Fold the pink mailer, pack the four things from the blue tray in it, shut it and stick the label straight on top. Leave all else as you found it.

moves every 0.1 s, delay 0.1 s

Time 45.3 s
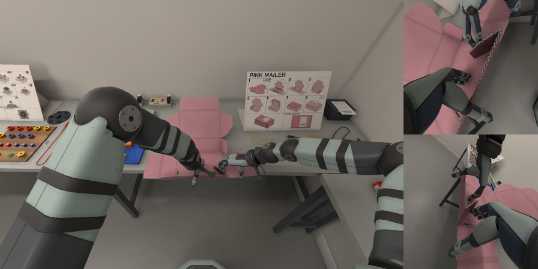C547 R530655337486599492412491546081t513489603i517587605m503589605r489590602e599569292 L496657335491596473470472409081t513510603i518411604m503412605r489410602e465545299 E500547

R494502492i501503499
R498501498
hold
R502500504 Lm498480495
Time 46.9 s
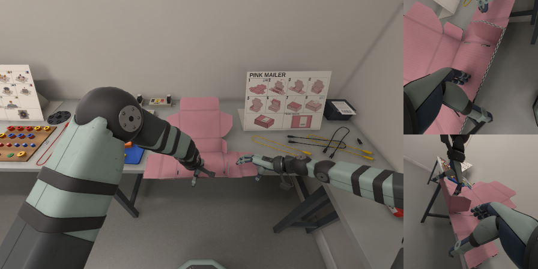C547 R548652337452587499433463564081t513489603i518590604m503590605r489590602e615578275 L495657335491596473471471409081t513510603i518411604m504412605r489410602e465545299 E500547

R509499497500511516500
R509499497499510515500
R508498497499510515500
R508499497500511515500
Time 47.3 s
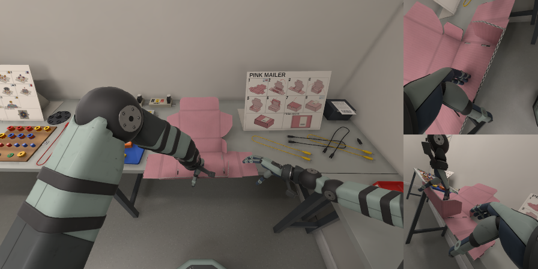C547 R552651336433574508454450574081t513489603i518590604m503590605r489590602e619585267 L495657335491596473471472409081t513510603i518411604m503412605r489410602e465545299 E500547

R508499497500511515500
R508500497500510516500
R508501498500510516500
R508502499501511515500
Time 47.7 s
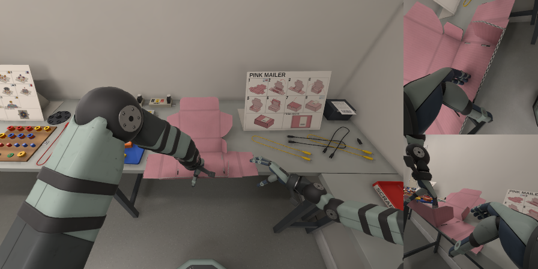C547 R555650334420556520479442579081t513489603i518590604m503590605r489590602e620591263 L495657335491596473471472409081t513510603i518411604m503412605r489410602e465545299 E500547

R509505502502511515500
R508511508504509513500e488532504
R506521519508505507500
R504525524510502502500 Lm499481496
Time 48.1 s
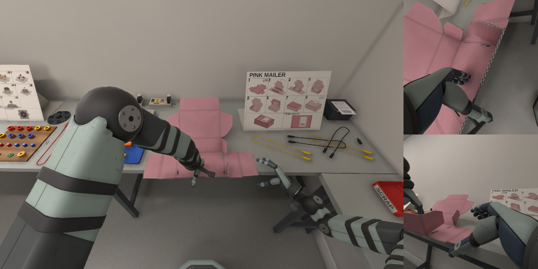C547 R559652336414538534502436577081t513489603i518590604m503590605r489590602e617602264 L495657336491596473471472409081t513510603i518411604m503411605r489410602e465545299 E500547

R501516516507501501500
R500506506502501500500
hold
hold
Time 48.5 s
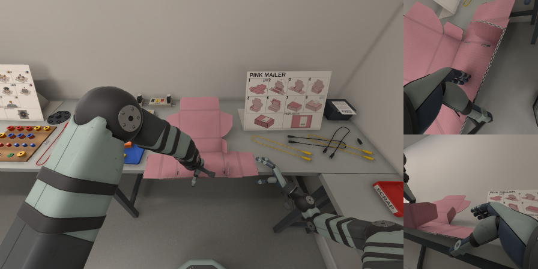C547 R560657341414534538504430571081t513489603i518590604m503590605r489590602e609614268 L495657335491596473471472409081t513510603i518411604m504412605r489410602e465545299 E500547

hold
Lm498480496
R499501502
R499502503
hold
Lm498480495
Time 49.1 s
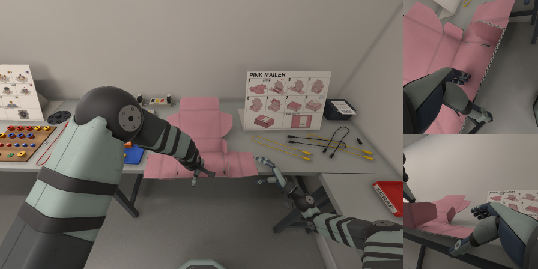C547 R560658341414534538504430572081t513489603i518590604m503590605r489590602e609614268 L495657335491596473471472409081t513510603i518411604m503411605r489410602e465545299 E500547

hold
hold
hold
hold
hold
hold
hold
Lm498481496
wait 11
Lm498482496
hold
hold
Lm498482497
hold
hold
hold
Lm498482497
hold
hold
hold
hold
hold
Lm498483498
hold
hold
hold
hold
Lm498482497
hold
hold
hold
hold
Lm498481496
hold
hold
hold
hold
hold
hold
hold
hold
hold
hold
Lm498481496
hold
hold
hold
hold
R498501512 L494514497493508502500
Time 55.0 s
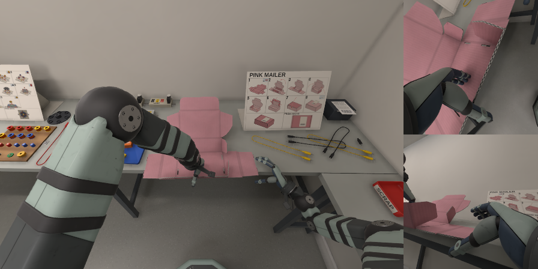C547 R560658341414534538504430572081t513489603i518590604m503590605r489590602e608614268 L495657335491596473471472409081t513510603i518411604m503412605r489410602e465545299 E500547

R497499522 L491514498493516502500
R497489522498499502500 L489514499494518502500m499481496
R498479518496499505500e506489503 L488514499494518502500
R497476514491499506500 L489514499494519502500
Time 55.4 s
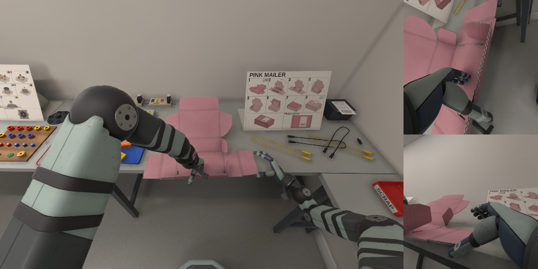C547 R559654348413533536505432573081t513488603i518590604m503590605r489590602e606614271 L493657336484596476452471417081t513511603i518411604m503410604r489410602e463545299 E500547

R494477512486499506500 L489514499494520502500
R493481512484499506500t500503501 L489514500493520503500
R493487512484499505500t500504501 L490514500493518503500m500486498
R493492513483500504500t500505502 L493514498494511503500m501488499
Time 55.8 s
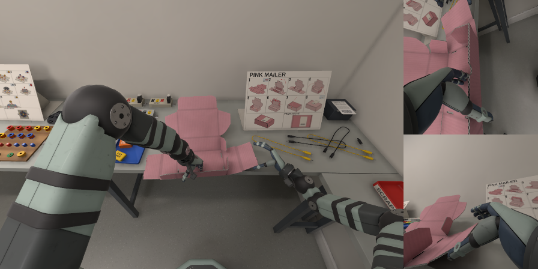C547 R557645353409531528509449585081t513486602i518590604m503590605r489590602e612604271 L490657338478596481431471433081t513511603i518411604m502406603r489410602e460545300 E500547

R494496515483500504500t500506502 L495514497m501489499
R493498515483499503500 Lt499499500m501490499
R493499515482499502500t502504501 Lm501490499
R493499515482500503500 L496514495t499498500m501490500
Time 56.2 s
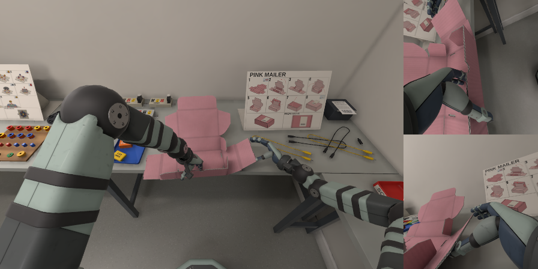C547 R555643359407533519510473596081t511490603i518590604m503590605r489590602e613597273 L489657338477596483427472437081t513510603i518411604m503407604r489410602e459545300 E500547

R492499516483500503500t502502501 Lt499498500m501491500
R492500517483500502500 Lt499497500m501491500
R493501517482500502500t502500500 Lt499497500m501492499
R492502517482499502500t503500500 Lt499497501m501492500
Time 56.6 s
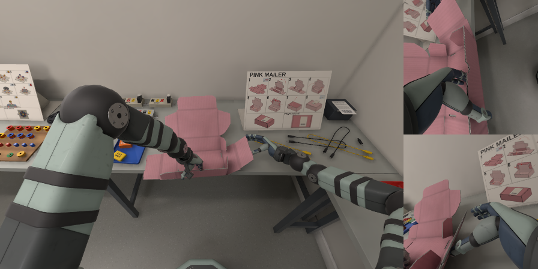C547 R552642365406532510511500599081t512491604i518590604m503590605r489590602e612593277 L489656339478596483427472437081t513508603i518411604m503408605r489410602e459545300 E500547

R492502517483499501500
R492503517483500501500 Lm501493500
R492503517482500501500t502500500
R492502517482500501500 Lm501494500
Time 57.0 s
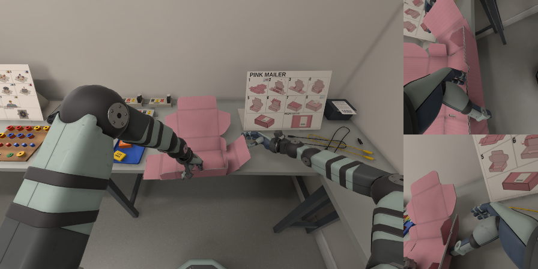C547 R549643372405531500509527596081t513491603i518590604m503590605r489590602e606590285 L489656339478596483427472437081t513506604i518411604m503408605r489410602e459545300 E500547

R492502516484500501500
R495502510490500501500t502500500 Lm501495500
R498501504 Lt500499500
Rt502501500 Lm501498501
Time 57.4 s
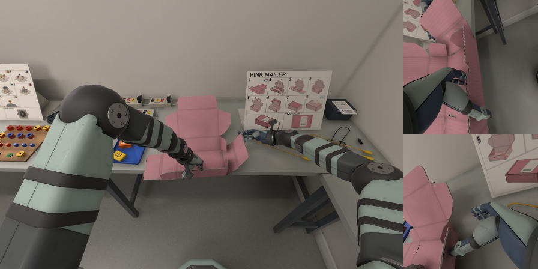C548 R547643376404529494508545589081t513490603i518590604m503590605r489590602e599588291 L490656338478596483427472437081t513506604i518411604m503406604r489410602e459545300 E500547

Lm501499502
Lm501500502
Rt501501500 Lm501500502
R498500499t501502500 Lm501501502
Lm501502503
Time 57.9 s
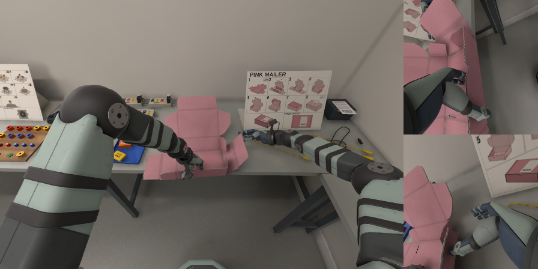C548 R547643376404529494508545589081t514491603i518590604m503590605r489590602e599588291 L490656338478596483427472437081t513506604i518411604m503407604r489410602e459545300 E500547

Rt501502500
Rt500502500 Lm501503503
Rt500501500 Lm501503503
Lm501504503
hold
Lm501505503
Lt500499500
Lm501506503
hold
Lm501507503
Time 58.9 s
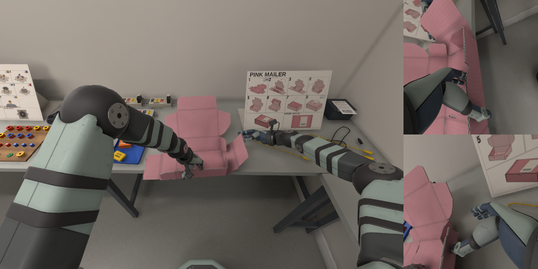C548 R546643376404529494508545589081t513493603i518590604m503590605r489590602e599588291 L490657338478596483427472437081t513506603i518411604m503408604r489410602e459545300 E500547

hold
Lm501508504
hold
hold
R498500500 Lm501508504
Lm501509503
hold
hold
hold
Rt500501500 Lm502509503
hold
Lm502510504
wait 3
Lm501511503
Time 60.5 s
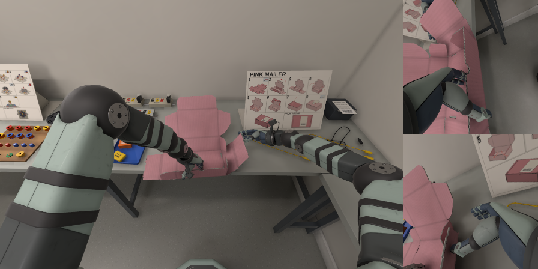C548 R546643376404529494508545589081t513494603i518590604m503590605r489590602e599588291 L490656338478596483427473437081t513507603i518411604m503409605r489410602e459545300 E500547

Rt501500500
hold
hold
hold
hold
Lm502511503
hold
hold
Rt501500500
Lm501512504
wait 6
Rt502500500
Lm502513503
hold
hold
hold
hold
Lt499499500
hold
Rt501500500
hold
hold
R486500505500496498500
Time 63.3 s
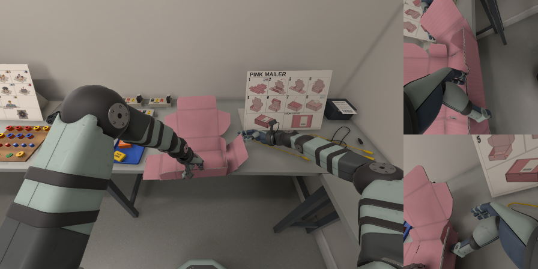C548 R546643376404529494508545589081t514494603i518590604m503590605r489590602e599588291 L490656338478596483427473437081t513506603i518411604m503410605r489410602e458545299 E500547

R473500511500491496500
R467499512501488495500
R468499511502488495500
R470499507503487495500
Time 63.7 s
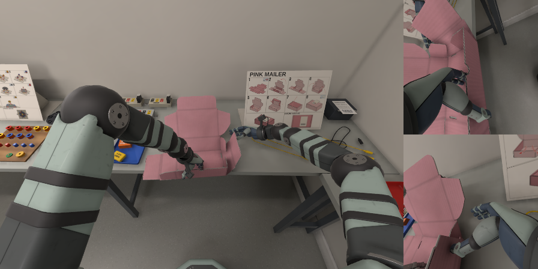C548 R536643379408534481498544590081t514494603i518590604m503590605r489590602e589588297 L490657338478596483427473437081t513506603i518411604m504410605r489410602e459545299 E500547

R471498502505486496500
R476496496507487499500
R481496489507489502500t499500500
R488496482506493506500 Lt500499501m501512503
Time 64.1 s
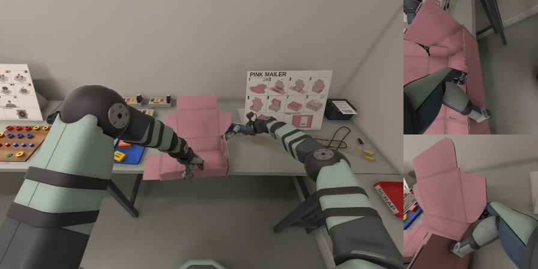C548 R526642379414540467481536591081t514494603i518590604m503590605r489590602e576590302 L490656338478596483427473437081t513506603i518411604m504410605r489410602e459545299 E500547

R494495477506496510500
R497495475506497511500i499499500
R497494476506498510500
R494495478506502508500 Lm501509503
